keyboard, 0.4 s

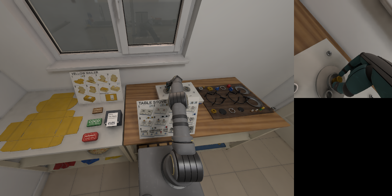R 202 664 699, 0 100 0, -14 0 99, 9, tips 14 24 104, 13 53 105, 5 38 58. Base. Head -6 49. Camera 753, 0 75 66, 100 0 0

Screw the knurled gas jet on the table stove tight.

> x8 thumb -9 8 0 index 9 -8 0
